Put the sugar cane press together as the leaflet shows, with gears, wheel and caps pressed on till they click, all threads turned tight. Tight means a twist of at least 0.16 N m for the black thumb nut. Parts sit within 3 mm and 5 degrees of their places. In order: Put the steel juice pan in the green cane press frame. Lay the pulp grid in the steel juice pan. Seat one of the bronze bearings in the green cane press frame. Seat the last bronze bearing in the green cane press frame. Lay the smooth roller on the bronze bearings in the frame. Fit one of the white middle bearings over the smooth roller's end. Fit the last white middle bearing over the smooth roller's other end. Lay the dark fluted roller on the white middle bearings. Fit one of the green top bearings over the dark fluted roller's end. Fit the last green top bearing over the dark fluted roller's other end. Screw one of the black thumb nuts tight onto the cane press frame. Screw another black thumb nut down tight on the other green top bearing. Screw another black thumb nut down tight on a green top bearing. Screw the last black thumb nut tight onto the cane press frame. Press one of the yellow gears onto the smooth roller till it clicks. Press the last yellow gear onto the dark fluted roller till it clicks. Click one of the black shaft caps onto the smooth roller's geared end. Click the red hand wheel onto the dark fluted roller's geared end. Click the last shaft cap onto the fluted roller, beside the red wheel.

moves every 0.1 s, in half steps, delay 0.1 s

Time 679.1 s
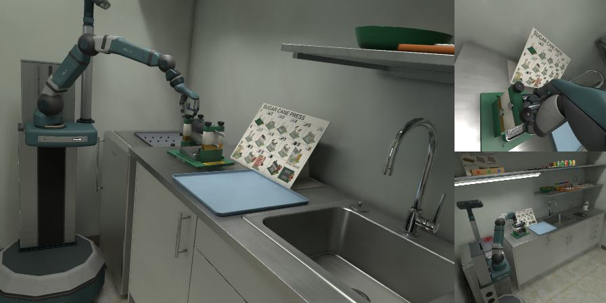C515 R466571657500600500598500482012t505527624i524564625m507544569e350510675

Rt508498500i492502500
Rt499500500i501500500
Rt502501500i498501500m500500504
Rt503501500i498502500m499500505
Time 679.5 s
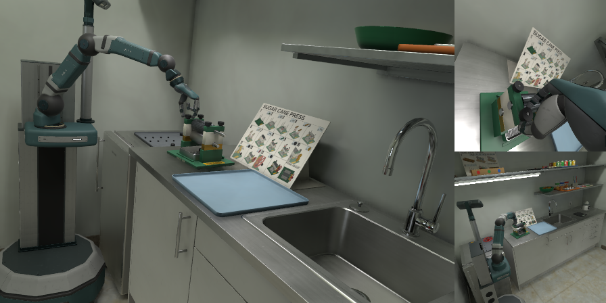C515 R466571657500600500598500481017t512523624i517568625m507544569e350510675

Rt504497500i496505500
Rt502494500i498507500
R500500502
hold
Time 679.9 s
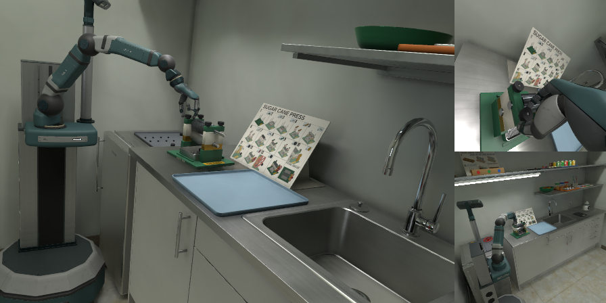C515 R466571657500600500598500481021t515522624i515572625m506544574e350510675

hold
R500498500
hold
hold
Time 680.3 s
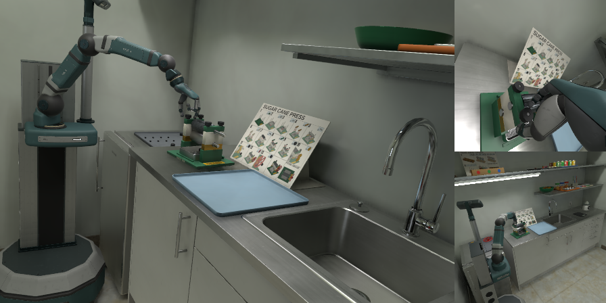C515 R466571657500600500598500482026t515518624i515575625m506544574e350510675

Rt500503500i500499500
R500500500t500505500i500496500
hold
Rt500504500i500496500
Rt500503500i500496500
Rt500503500i500496500
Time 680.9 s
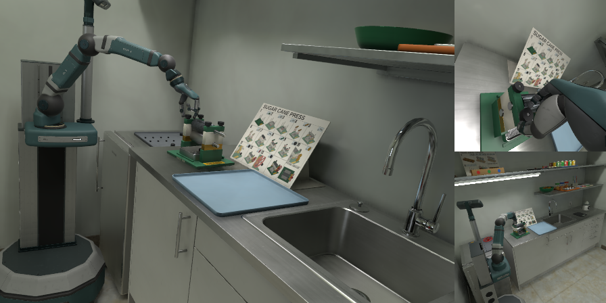C515 R466571657500600500598500482018t515524624i515571625m506544574e350510675

Rt500503500i500496500
Rt500503500i500496500
Rt500503500i499496500
Rt500499500i500496500
Ri500496500
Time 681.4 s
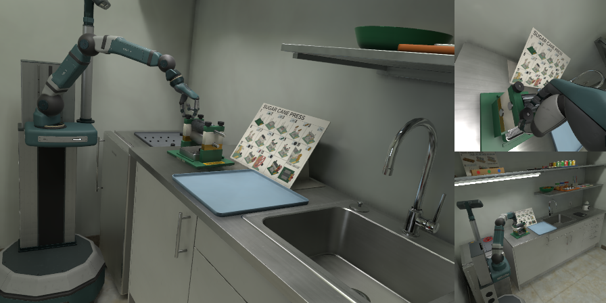C515 R466571657500600500598500482013t515527624i515566625m506544574e350510675

Rt501500500i500499500
Rt501507499i501494499m500500499
Rt501513497i502489496m500500497
Rt501516496i502485495
Rm500500497
Rt501515496i502486496m500500497
Rm500500497
Rm500500497
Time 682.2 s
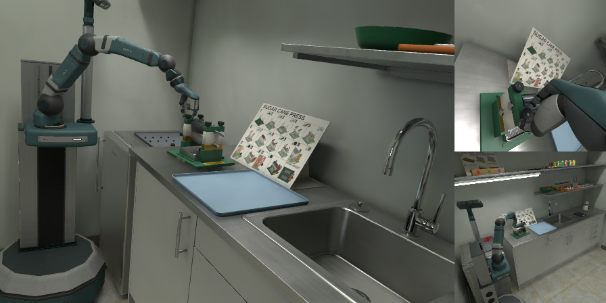C515 R466571657500600500598500482011t515528624i515564625m506544570e350510675

Rm500500497
hold
Rm500500497
hold
Rm500500497
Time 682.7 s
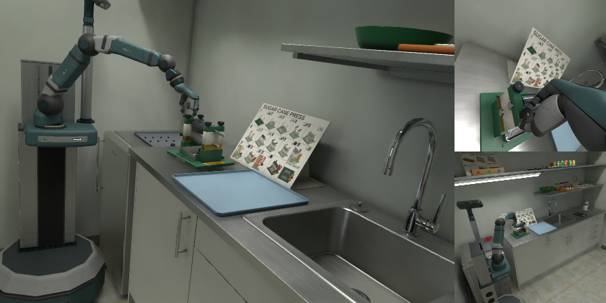C515 R466571657500600500598500481011t515528624i516564625m506544566e350510675

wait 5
Rt501513497i502488497m500500501
Rt500499500i500501500m500500502
Rt499495500i500505500m500500503
Rt495496500i505504500m500500503
Rt489500500i511500500
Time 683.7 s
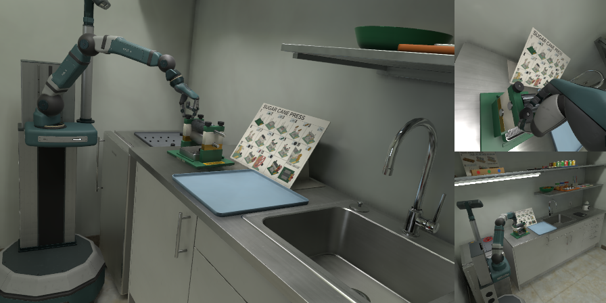C515 R466571657500600500598500481014t515526624i516566625m506544565e350510675

Rt485505500i514495500m500500502
Rt487508500i512493500m500500502
Rt496510500i504491499
Rt506513499i496487497
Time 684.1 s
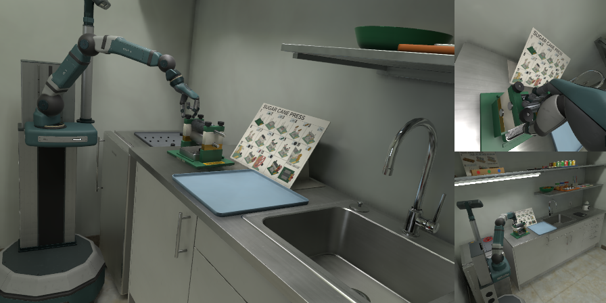C515 R466571657500600500598500482011t501528624i530564626m506544568e350510675

Rt512516498i491484495m500500501
Rt515511499
Ri493489496
Rt514510498m500500501
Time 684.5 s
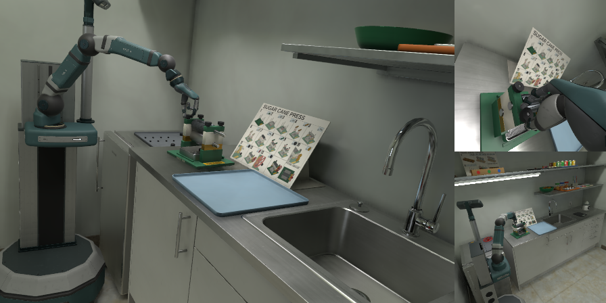C515 R466571657500600500598500482002t502533625i528558625m506544569e350510675

Rt514511497
Ri494488495
Rt516512496i494488494
R500500498500500500500
Rt517514496i495489494
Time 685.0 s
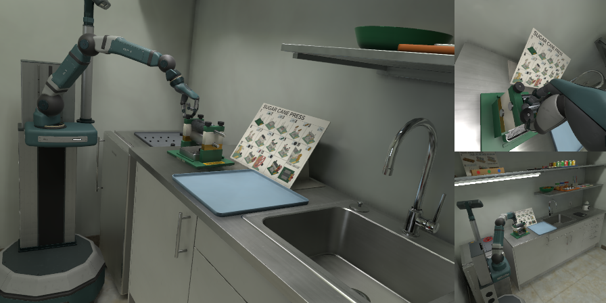C515 R466571658500600500598500482004t502532624i524558625m506544570e350510675

R499498496i496489495
Rt509498501i497505501
Rt509495501i499507501
Rt508494501i500508501
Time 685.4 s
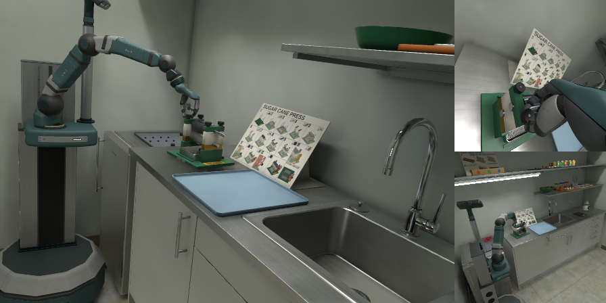C515 R466571658500600500598500482007t501530623i521560624m506544570e350510675

Rt503497501i503504500
Rt496501500i507500500
Rt491505500i509496500
Rt490507500i509494500
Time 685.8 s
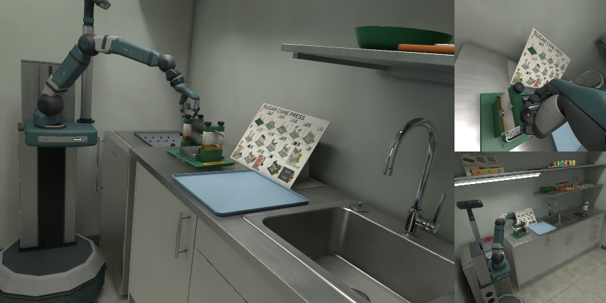C515 R466571658500600500598500482016t507525624i524567625m506544570e350510675

Rt495508500i504493500
Rt504511499i498490498
Rt511515498i492485495
Rt513515497i491485494
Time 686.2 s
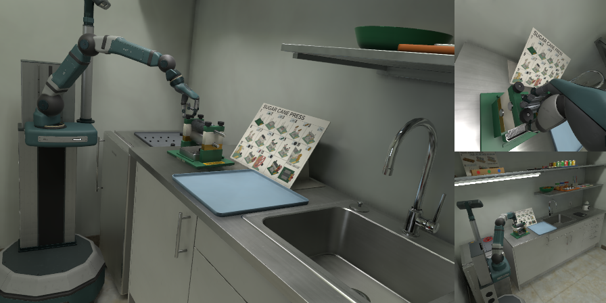C515 R466571657500600500598500482003t499533624i531559625m506544570e350510675

Rt514510499i493489496
Rt514510499
Ri495489496
Rt515511498
Ri495489495
Rt515512497i494489495
hold
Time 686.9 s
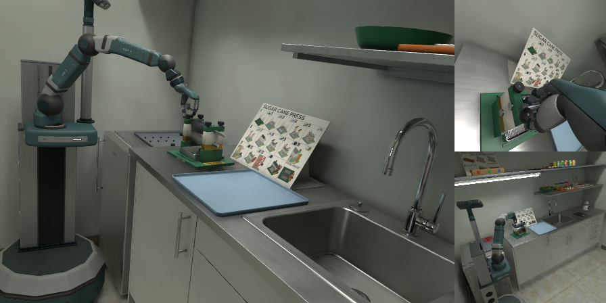C515 R466571657500600500598500482003t502533624i527558625m506544570e350510675

Rt516513497
hold
Rt512511498i498492496
Rt507501500i500501499
Rt505494501i502508501
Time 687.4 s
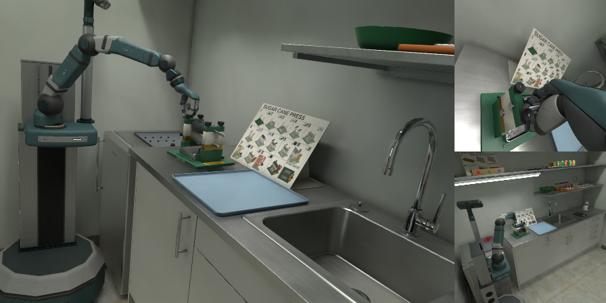C515 R466571658500600500598500482004t501532623i524559624m506544570e350510675

Ri501508501
Rt507495501i498506501
Rt508496500i494504500
Rt509497500i492502500
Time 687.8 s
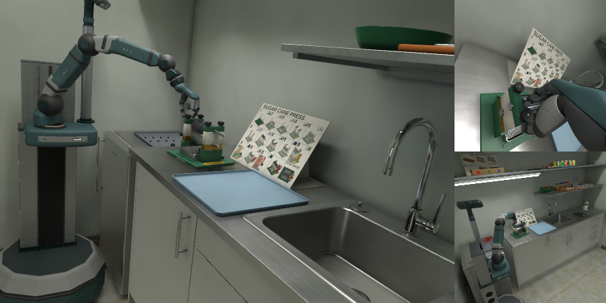C515 R466571658500600500598500482015t507525624i523567625m506544570e350510675

Rt499500500i501500500
Rt500501500i498501500m500500502
Rt503501500i497501500m500500504
Rt505500500m500500504
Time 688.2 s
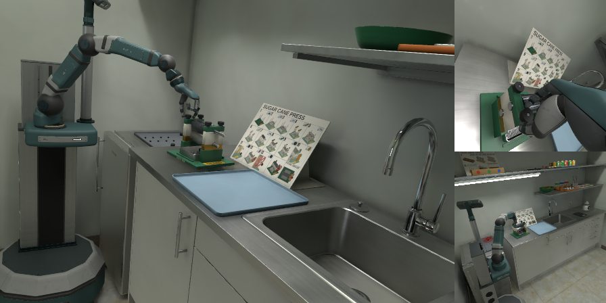C515 R466571657500600500598500482017t511524624i520568625m506544571e350510675

Rt504496500i497504500
Rt501496500i499504500
hold
hold
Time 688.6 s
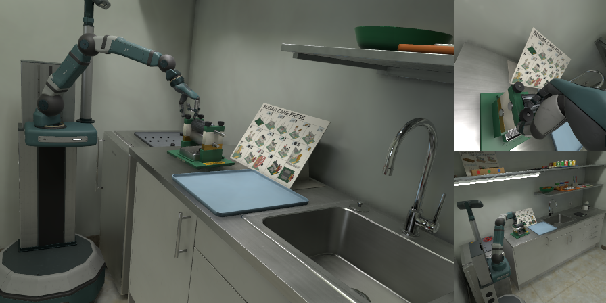C515 R466571657500600500598500482022t515521624i516572625m506544574e350510675

R498490500
R498470498
R498456498
R498460498
R498472498
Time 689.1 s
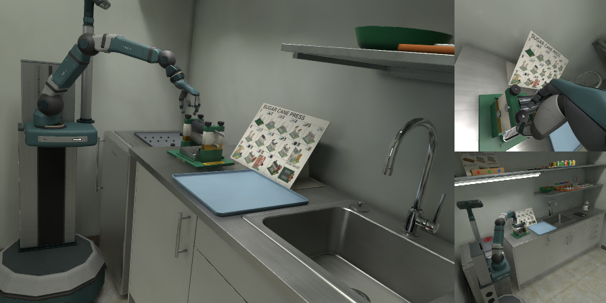C515 R466566657500600500598500482023t515521624i515573625m506544574e350510675

R500486500
R500496500
hold
hold
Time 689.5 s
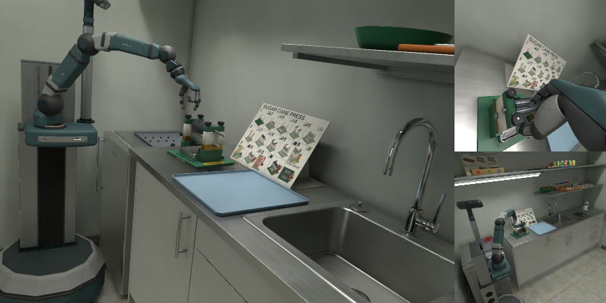C515 R466562657500600500598500482023t515521624i515573625m506544574e349510675

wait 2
R503500529504500497500t500496500i500504500
R505500561509502493500t500485500i500515500
R505500587511502491500t500486500
R504500599513500492500
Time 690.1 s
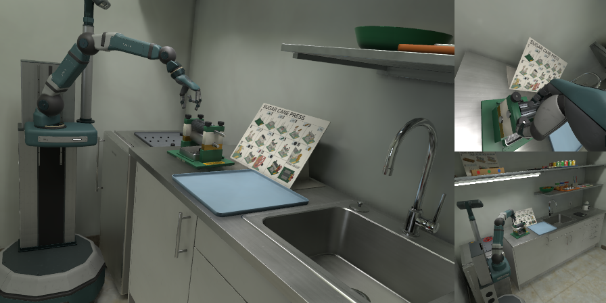C515 R466562663502600503598498481029t515516624i515578626m506544574e348509677

R503500607515500492500
R499500609517502492500
R494500610517502492500
R490500610517500492500
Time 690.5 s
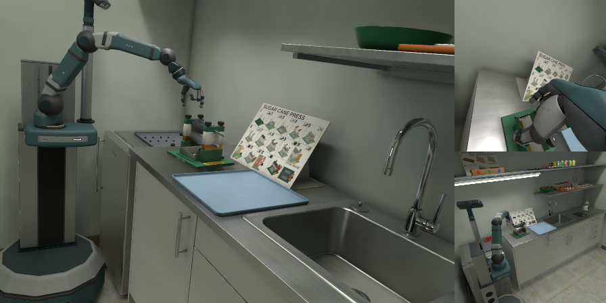C515 R467562685508599513598495480044t515506624i515588625m506544574e345507682

R490504610517500492500
R490512610519500494500
R495522608519500496500
R499530605517498496500
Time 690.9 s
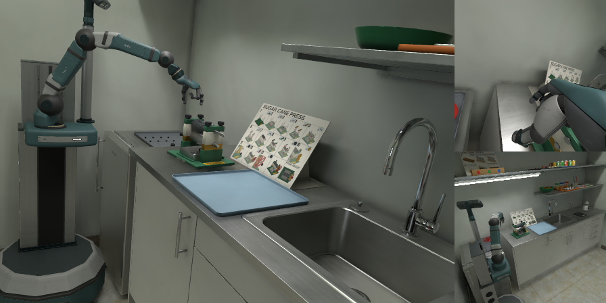C515 R466563708514596526597492479045t515506624i515588625m506544574e342505688

R504540601517498496500
R508548598517498496500
R513556594515498496500
R515560591514498498500
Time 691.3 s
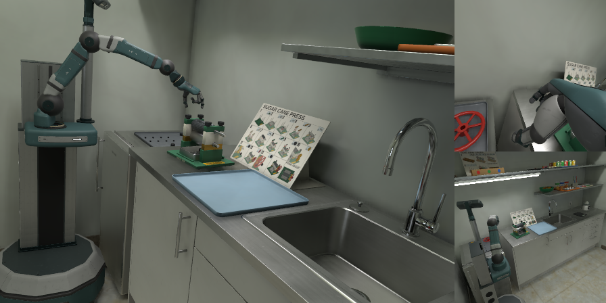C515 R467571730516592537597492479045t515506624i515588625m506544574e346507693

R515562589514498498500
R513562588514498498500
R511564588514498500500
R509562588514498500500
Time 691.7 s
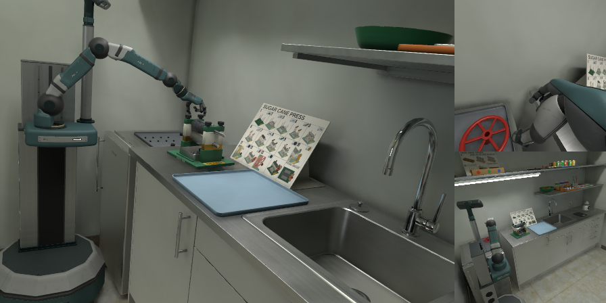C515 R470584749516587546598493479045t515506624i515588625m506544574e354514700

R507562588514498500500
R503560589514498500500
R501562591514498500500
R499560591514498500500
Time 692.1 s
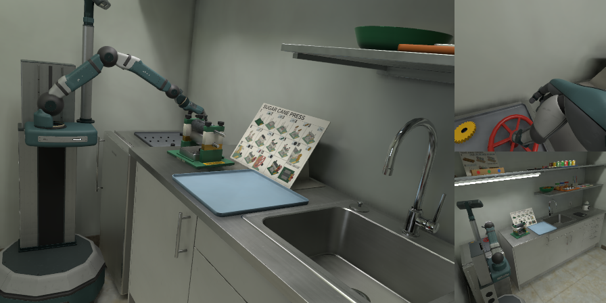C515 R472598768515582555598495480045t515506624i515588625m506544574e361523709

R497558586514498500500
R496556584514498502500
R495548574512498501500
R494540562510498501500
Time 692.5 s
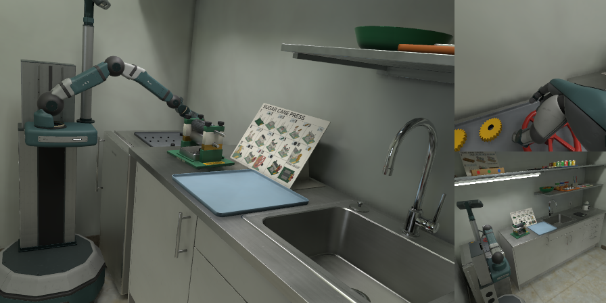C515 R471610787513577563598498482045t515506624i515588625m506544574e366534718

R494530548508498499500
R494522533
R496512518
R499502506502500500500
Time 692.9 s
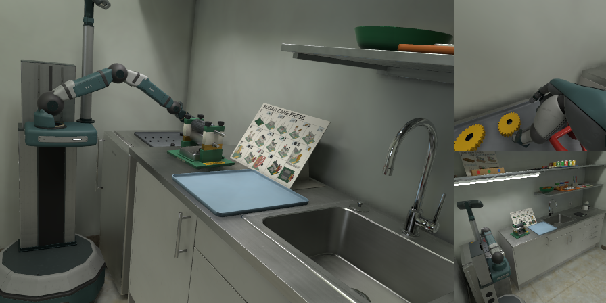C515 R470617798512573567599500483045t515506624i515588625m506544574e368541723

R500498500
hold
hold
R502516514500498500500
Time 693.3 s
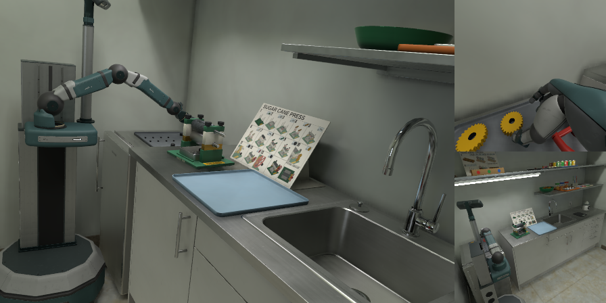C515 R470618799512573567599500483045t515506624i515588625m506544574e368542724

R504534531500496500500
R504542537500496500500
R502536532500496500500
R503528529
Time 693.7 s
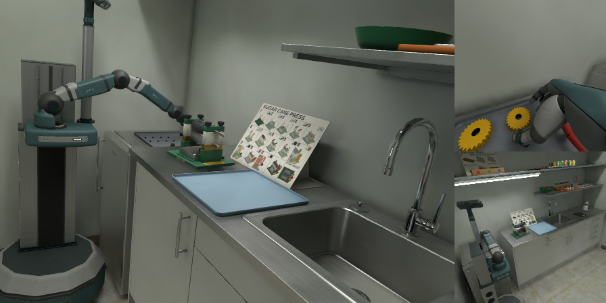C515 R471624805510573567599500485045t515506624i515588625m506544574e370548727

R503524523500498500500
R502514512
hold
hold
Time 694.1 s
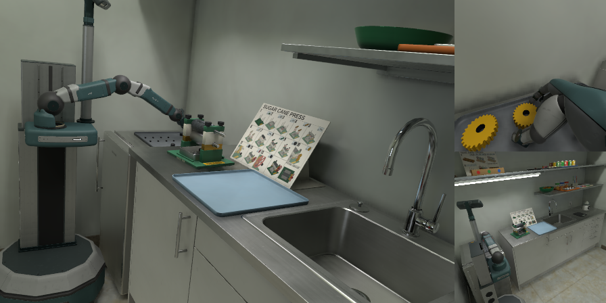C515 R471628809509573567599500487045t516506624i515588625m506544574e371555729

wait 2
Rt500513500i500488500
hold
Rt499512500i499489500
Rt499501500i500498500
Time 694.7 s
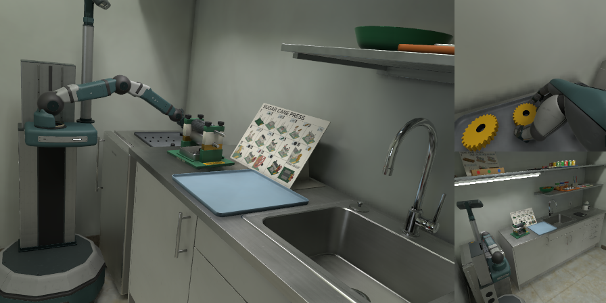C515 R471628809509573568599500487031t516515625i515579626m506544574e371555729

R500502500t500507499i501491499m500500498
Rt500514498i501484497m500500497
Rt500517497i501483497m500500497
Rt500520496i501481496m500500497
R500492500m500500497
R500476500i502481496m500500497
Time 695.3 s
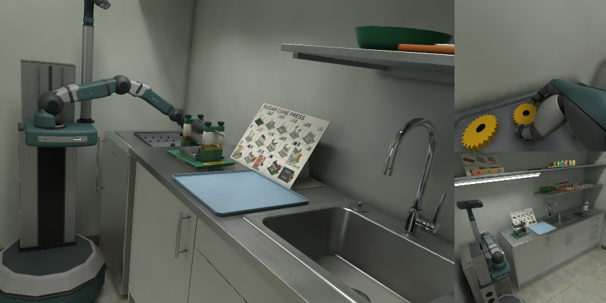C515 R471628809509573568599500487029t516516624i515577625m506544570e371555729

R498454498504504500500t501519497m500500497
R497436494512508503500
R495434489517514506500m500500497
R494442485523518511500
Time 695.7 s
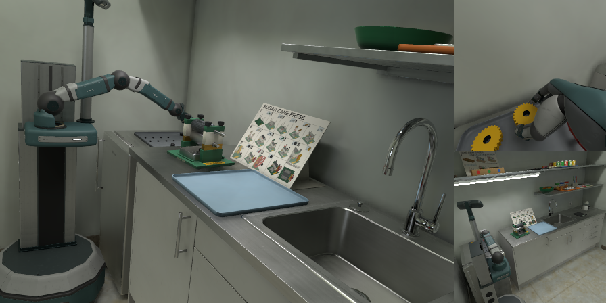C515 R471618808511569571598502482029t515516624i515577625m506544567e370549728

R492450483527520511500m500500497
R492452485527520511500
R492452485527520511500
R492452485529518512500m500501499
